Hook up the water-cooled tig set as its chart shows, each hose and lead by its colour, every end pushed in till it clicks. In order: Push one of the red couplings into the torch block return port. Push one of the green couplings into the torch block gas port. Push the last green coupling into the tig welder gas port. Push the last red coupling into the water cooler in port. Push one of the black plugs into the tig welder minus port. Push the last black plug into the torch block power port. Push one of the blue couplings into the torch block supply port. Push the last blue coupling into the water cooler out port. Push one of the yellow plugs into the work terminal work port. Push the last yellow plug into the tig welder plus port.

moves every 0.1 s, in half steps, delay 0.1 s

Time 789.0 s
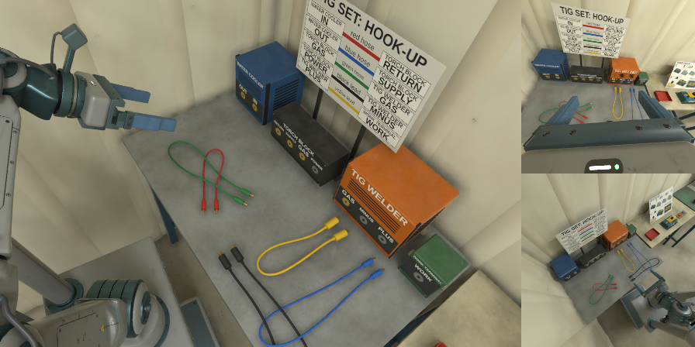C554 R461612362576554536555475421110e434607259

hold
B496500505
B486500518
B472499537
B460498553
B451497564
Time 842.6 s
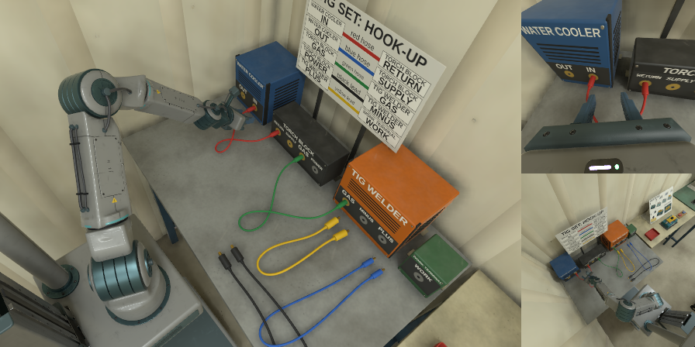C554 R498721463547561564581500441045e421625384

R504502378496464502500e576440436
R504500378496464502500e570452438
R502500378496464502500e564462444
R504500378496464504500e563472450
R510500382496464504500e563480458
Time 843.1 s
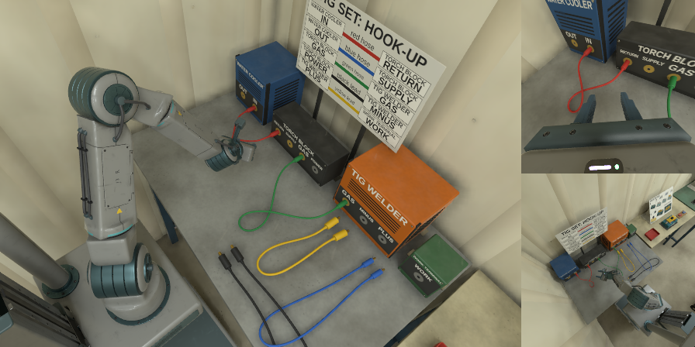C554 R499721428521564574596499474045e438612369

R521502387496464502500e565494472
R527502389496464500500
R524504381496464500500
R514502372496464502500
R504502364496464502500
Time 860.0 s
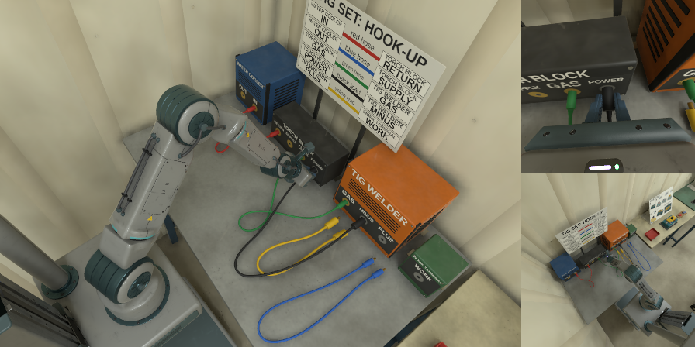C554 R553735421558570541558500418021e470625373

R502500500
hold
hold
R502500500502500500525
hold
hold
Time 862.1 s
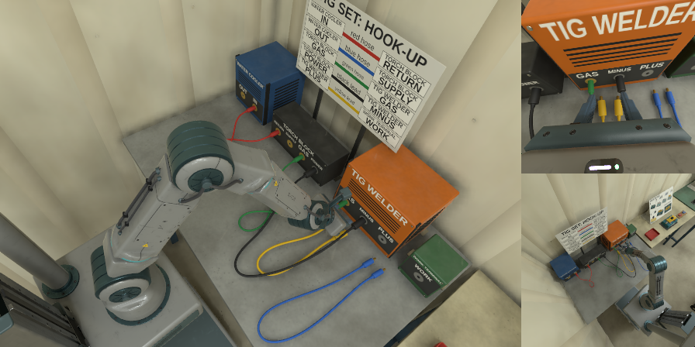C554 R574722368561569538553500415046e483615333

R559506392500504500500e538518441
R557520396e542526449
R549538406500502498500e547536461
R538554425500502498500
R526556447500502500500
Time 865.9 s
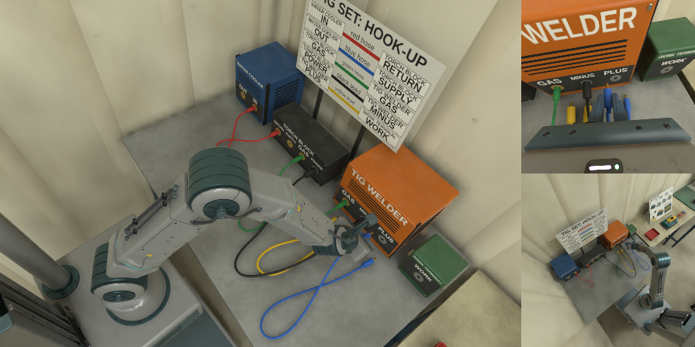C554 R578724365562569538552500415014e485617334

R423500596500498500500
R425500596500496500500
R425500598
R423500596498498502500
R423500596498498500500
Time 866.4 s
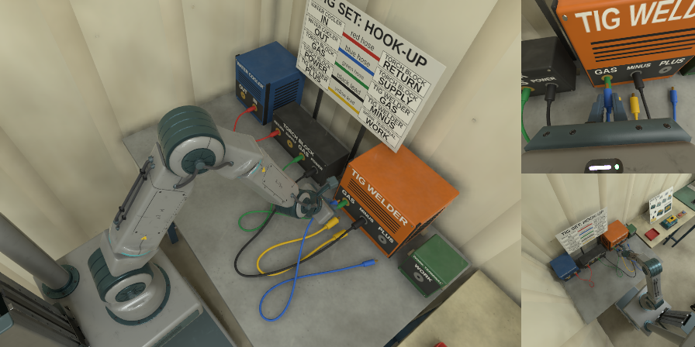C554 R558723391561569539554500416014e471614351

R425500596500496500500
R425502598
R423502596500498500500
R423500596e418514568
R425500596500496500500e418518564
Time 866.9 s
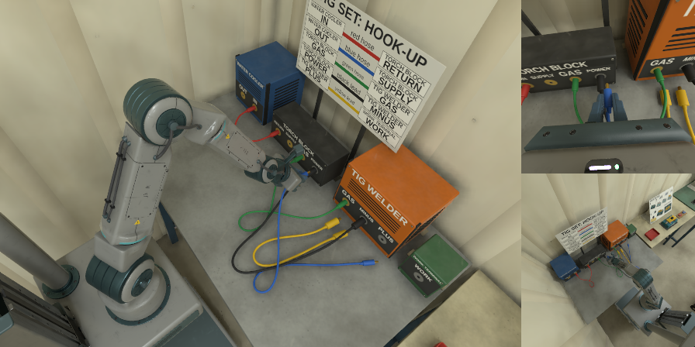C554 R540724414560569540556500417014e453615368

R429500592e426520554
R437504586e435522548
R452514575500498498500
R470526567
R498542552500498500500
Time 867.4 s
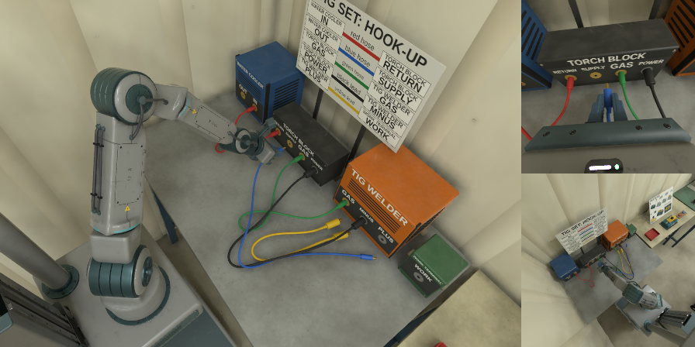C554 R523726439559569542558500418014e438622382

R519552535
R529542523
R525520517
R514506510
hold
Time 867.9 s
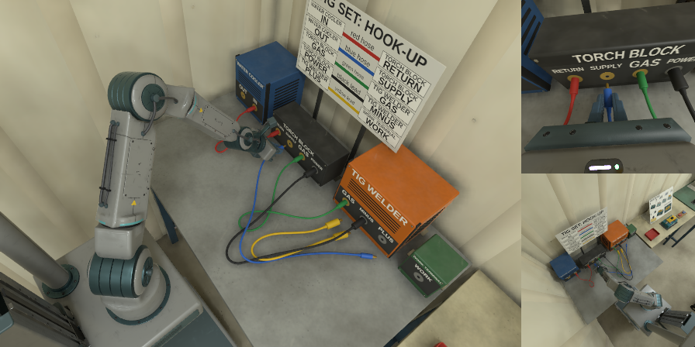C554 R528735445559569542558500419014e443630390

hold
hold
hold
hold
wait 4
R502496502498500504500
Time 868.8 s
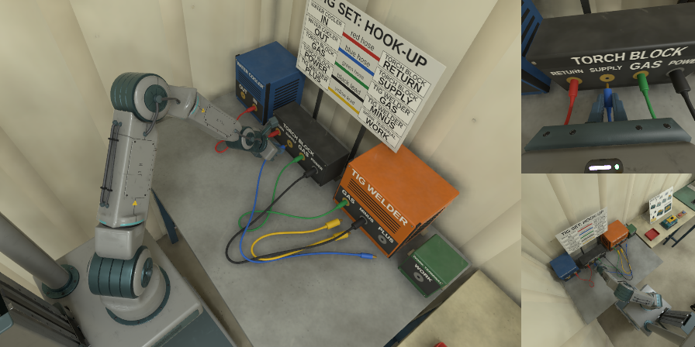C554 R529735445559569542558500419014e443630390

R508494504496500508500
R512494506496500506500
R514498508
R516500514
R520500515
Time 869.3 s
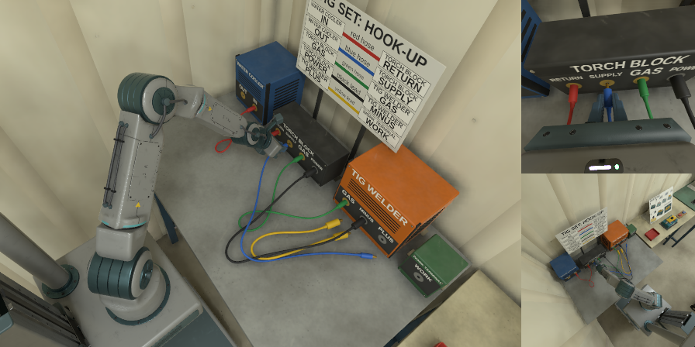C554 R532734448556572540558500419014e449629388

R522498515
R522500515502500500500
R520500515
R516500514
R508500508
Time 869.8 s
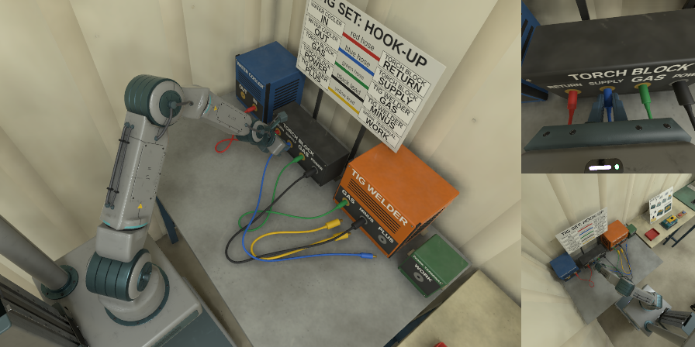C554 R534734449556573540558500419014e451630388

R502498502502500498500
R500498502
hold
hold
R502498502502500500532
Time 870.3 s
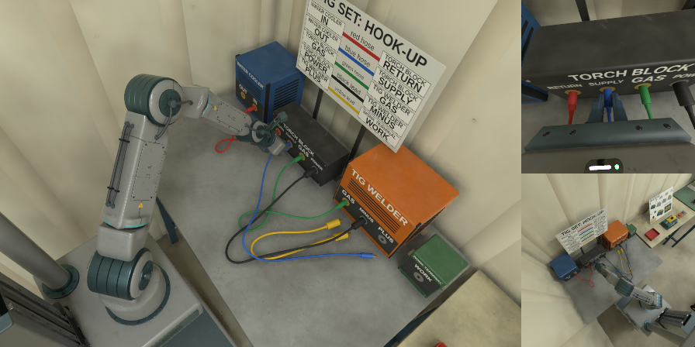C554 R534734449556573540558500418014e451630388

hold
hold
hold
R496492494
R488476488498502498500
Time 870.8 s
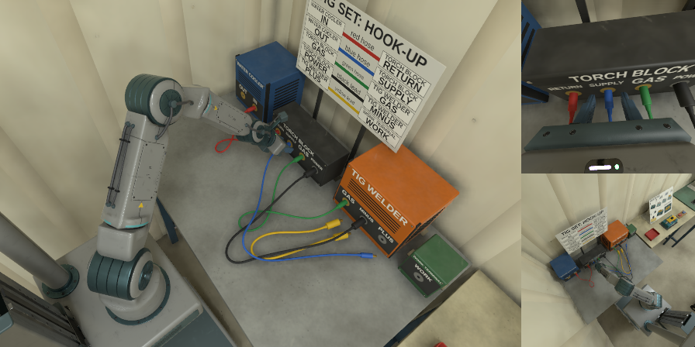C554 R534733449556572540558501418046e451630388

R487458470498504500500
R492446446498510500500
R518450419498514502500
R539470405498518504500
R559490396498522504500
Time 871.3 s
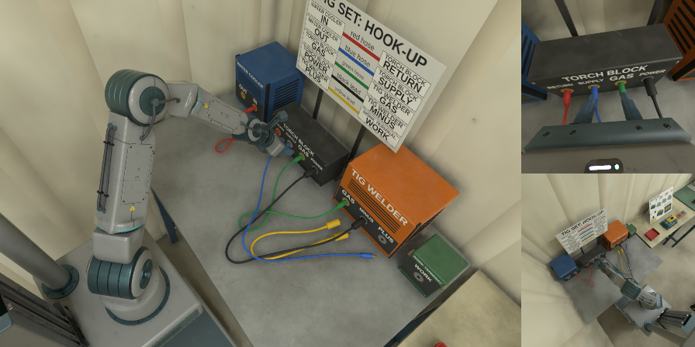C554 R537722430559574532548500412046e447620378

R567500396498522504500
R567500396498522506500
R567500396498522506500
R567500396498520504500
R565502396496520504500
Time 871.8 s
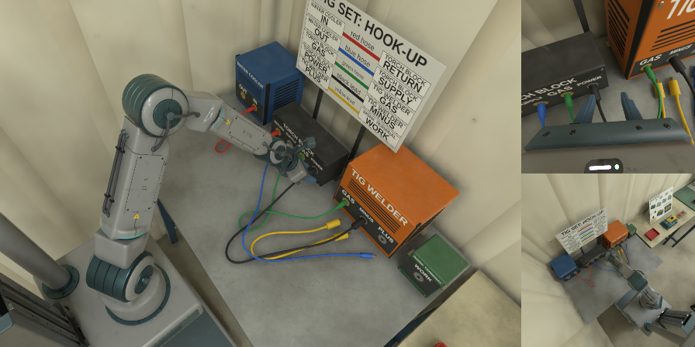C554 R555723402561577519530500404046e459617368

R567500396498522506500
R567500396498522506500
R567500396498522504500
R565502396498520504500
R563508398500520504500
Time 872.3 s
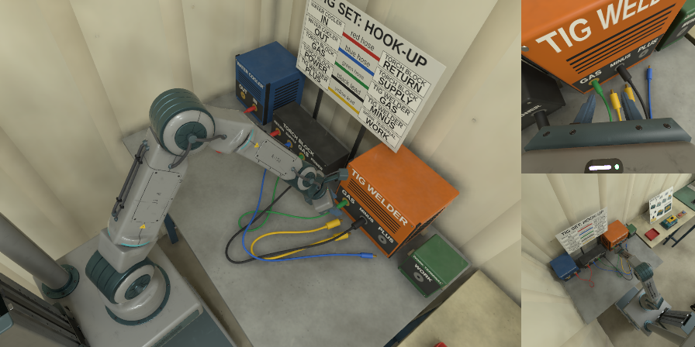C554 R571723377560580507512500401046e473617357

R563520398500522506500
R555536410500518504500
R542554429500514502500
R527554451500510500500
R515540472500506500500
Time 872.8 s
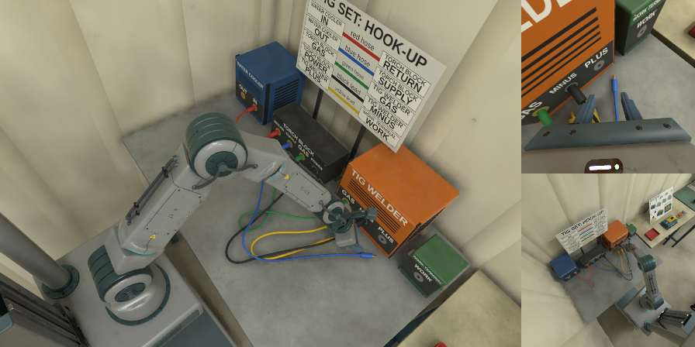C554 R584734355558582498497500400046e488623351

R508522486
R502510494
R500502500
hold
hold
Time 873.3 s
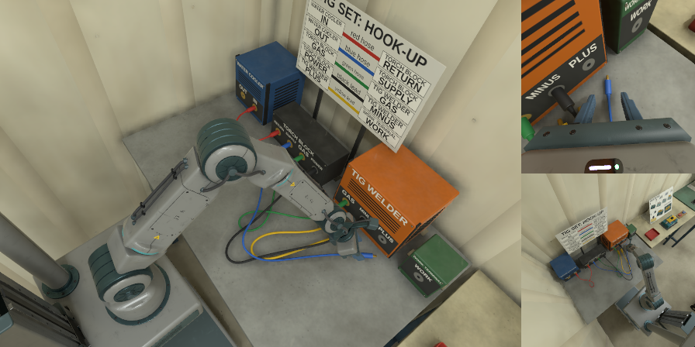C554 R584736354558582498496500400046e490625351

R512510500500502500480
R524520499500504500500
R532530499
R532532499500502500500
R524534497
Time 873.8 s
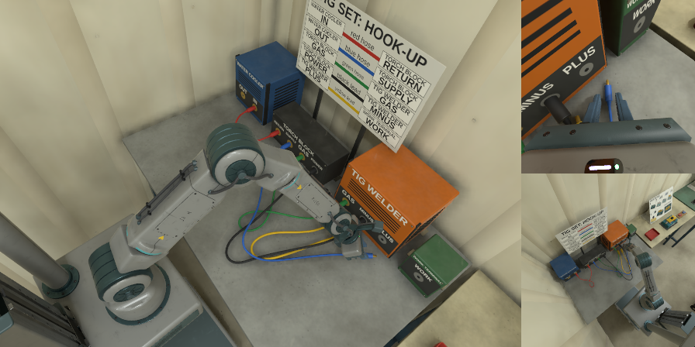C554 R590742353557582497494500400026e496631352

R516532500
R510522500
R506512500
R502506500
hold
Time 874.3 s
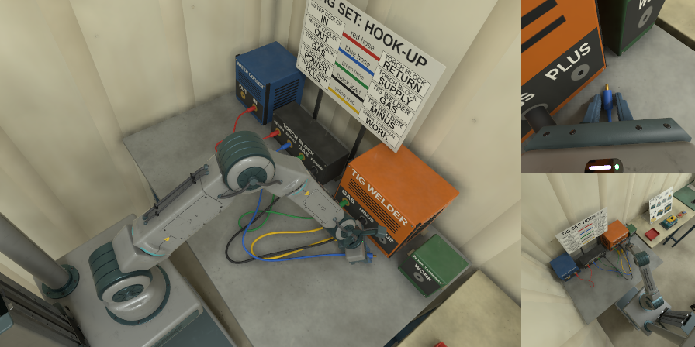C554 R593747353558582496494500400026e499635353

hold
R500504500500500502474
hold
R500504500500500500500
hold
hold
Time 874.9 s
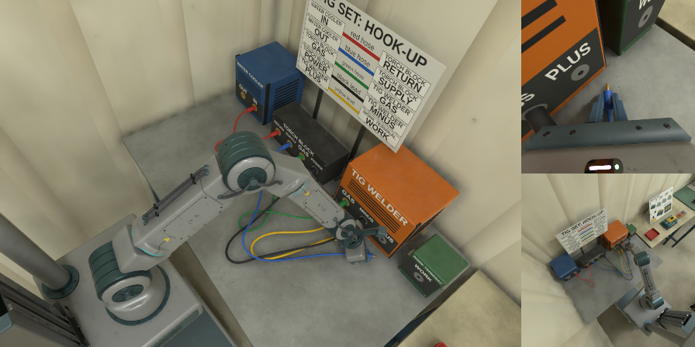C554 R593747353558582496494500400015e499635353

hold
R498482504
R494458508502498500500
R486426516502496500500
R479406525500494500500
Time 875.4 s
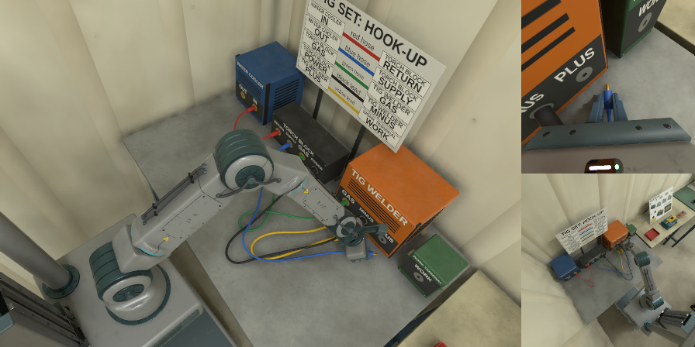C554 R591738355558582498495501400015e495630350

R462412551500490500500
R442434574500488500500
R429464590498488500500
R423486596498488502500
R421498600500488502500
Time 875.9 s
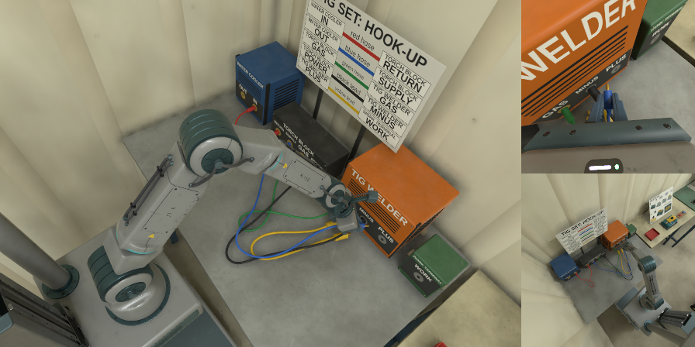C554 R576724375557582503506500400015e478619355

R421500598500488500500e438494558
R421500600500488500500
R421500600500488500500
R421502598500488500500
R421502598500488500500
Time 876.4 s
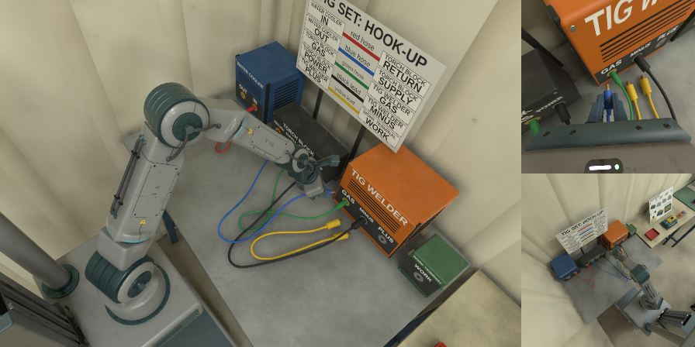C554 R555724401557582510517500401015e462618368

R421500600500488500500
R421498600500488500500
R421500598500488500500
R421502598500488500500e447514536
R421500600500488500500e449516534
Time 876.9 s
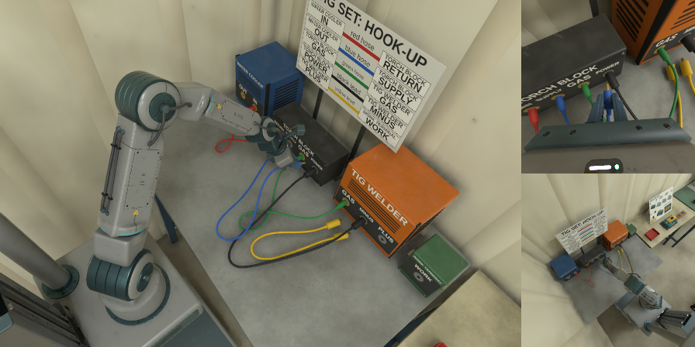C554 R534724428555582516528500404015e448620378

R419500600500488500500e455518529
R421500598500488502500e459520529
R421500598500488502500e463522529
R421500600500486500500
R421500600502486500500
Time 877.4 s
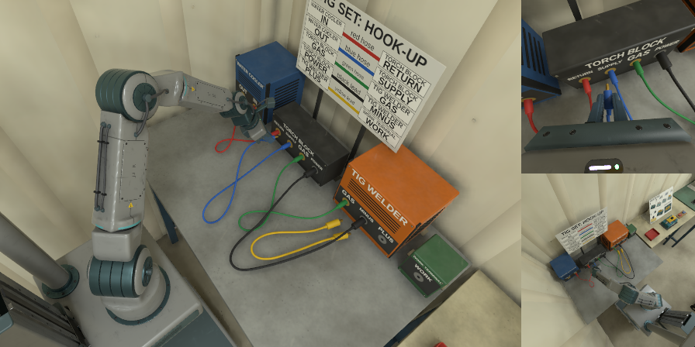C554 R515724452553582521537500407015e437626386

R421500598502488500500
R421500598500488500500
R419500598500488500500
R423500598500488500500e475544537
R427502592502488500500
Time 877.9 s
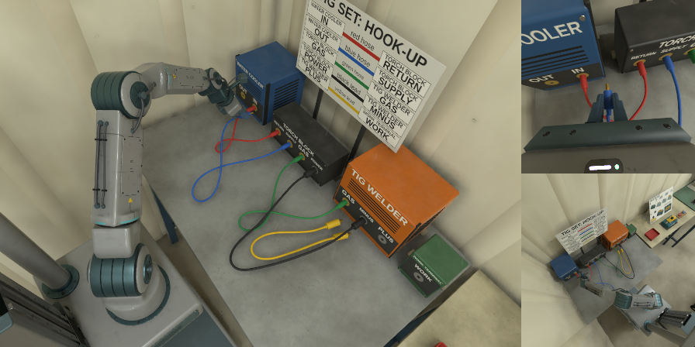C554 R494724479550582527548500412015e430635395

R434504584502488500500
R452512573500490500500
R470522563500490500500
R495542550502492500500
R517552538502494500500
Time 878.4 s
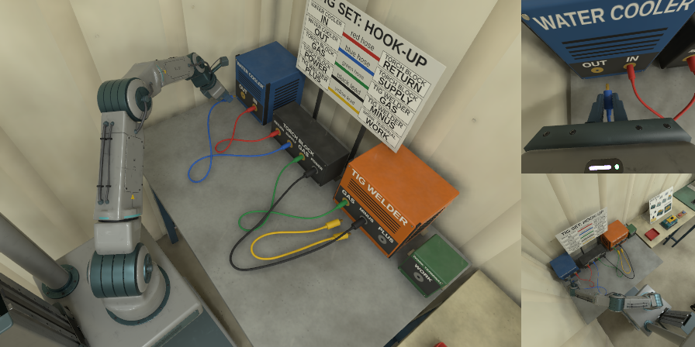C554 R480728500548582532556500417015e430648403

R527542529
R523522523500498502500
R512506512
R506502504
hold
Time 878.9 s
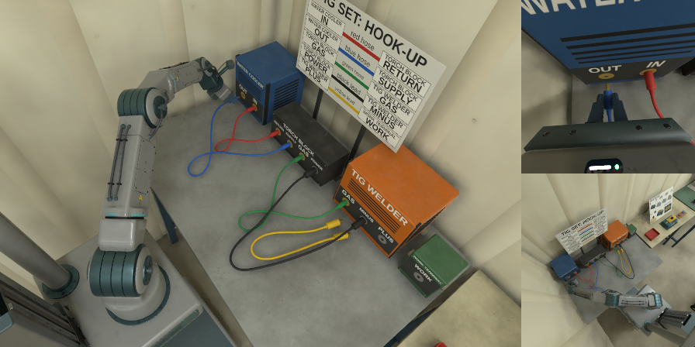C554 R486735506546582533558500418015e435656407

hold
R506496504500496498500
R512494508
R516498510500498500500
R516500510
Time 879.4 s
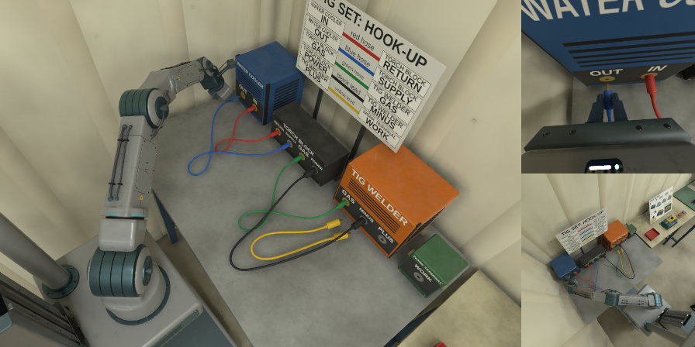C554 R487735507546582534560500420015e437657408

R518500511
R520500513
R525500517
R525500519
R523500517
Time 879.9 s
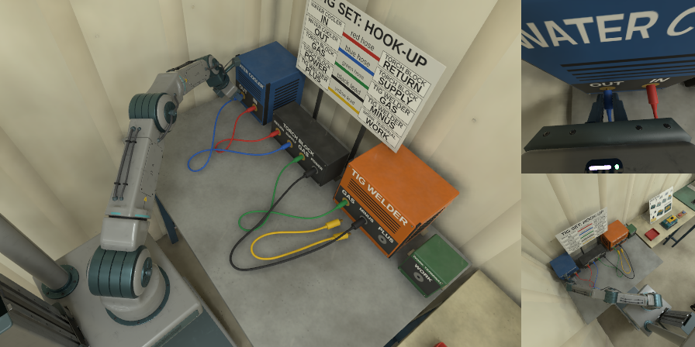C554 R491735510546583533559499419015e442663409

R516500512
R510500506
R504498502
R502498500
hold
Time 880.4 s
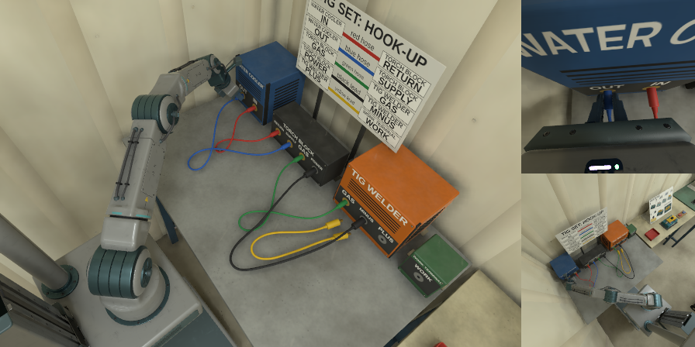C554 R491735510546582534560500420015e441661409

R504498500
R504498502
hold
hold
R500500500500500500500
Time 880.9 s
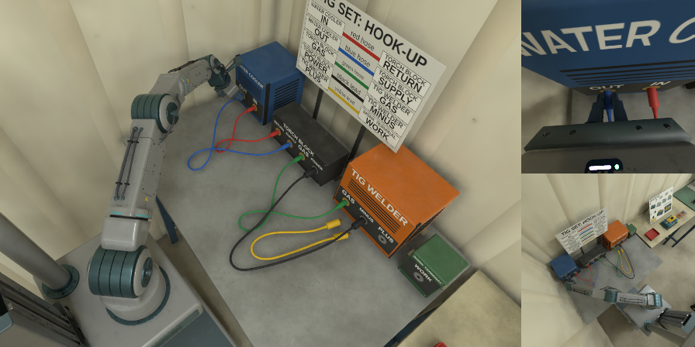C554 R491735510546582534560500420015e441662409

hold
hold
hold
R502500500500500500531
hold
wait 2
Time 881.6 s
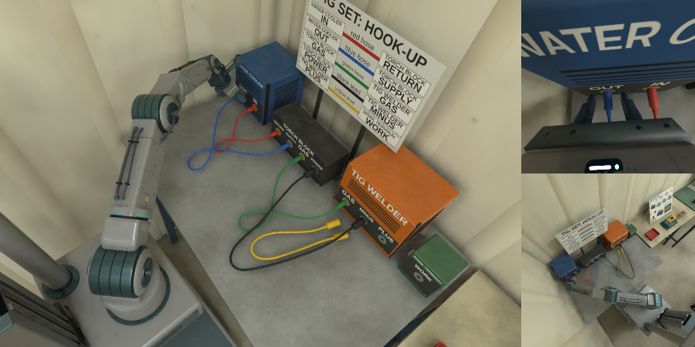C554 R491735510546582534560500420046e441662409

R498498498
R494484494
R488466486502500498500
R489452462
R498444434502502498500
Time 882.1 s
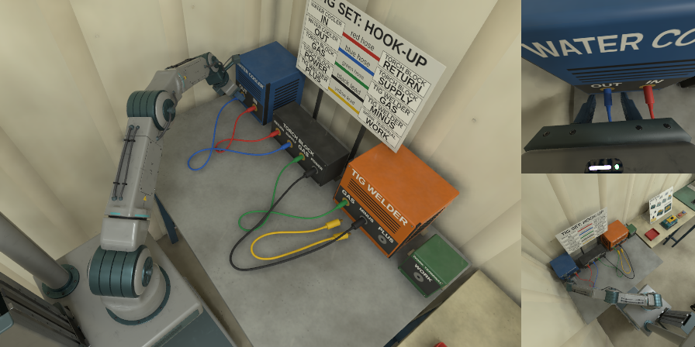C554 R489727504547581535560500420046e438653406

R523454409502502498500
R545476397502502496500
R561494392502504496500
R565498392502504496500
R565498392502504496500e503452458
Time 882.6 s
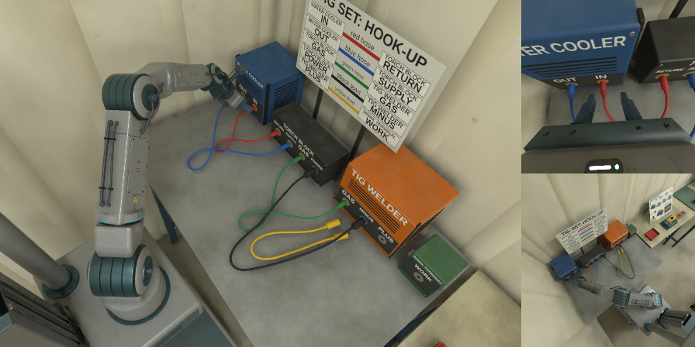C554 R501723480550579536558500418046e437632392

R565500392e505458462
R563500394500504496500e509462462
R565498394502504496500e513466464
R565498392502504496500e515470464
R565498392502504496500
